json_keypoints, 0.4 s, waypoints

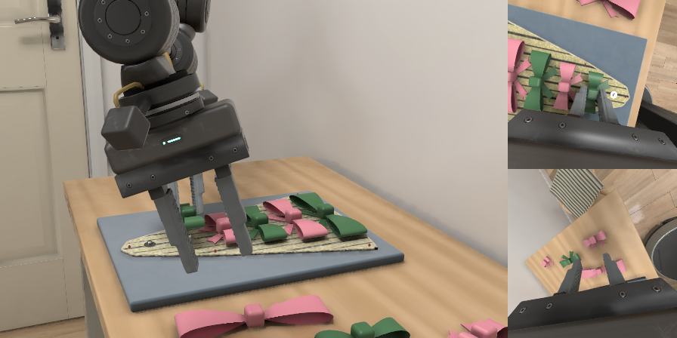R 425 -362 893, 30 -13 -94, -94 12 -32, 40. L 419 -76 825, 6 -33 -94, -98 -18 0, 21. Camera 369 -842 1114, 18 94 -29, 98 -18 1
{"right": {"points": [388.9, -347.3, 1006.2, 453.5, -365.9, 902.4, 397.2, -358.8, 883.4]}, "left": {"points": [411.9, -36.8, 938.4, 399.1, -79.5, 825.1, 439.5, -72.2, 825.2]}}

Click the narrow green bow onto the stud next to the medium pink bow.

{"right": {"points": [388.6, -346.1, 1006.1, 453.7, -365.7, 902.7, 397.0, -358.4, 883.2]}, "left": {"points": [412.3, -35.0, 914.4, 404.0, -76.7, 801.1, 435.3, -71.1, 801.2]}}
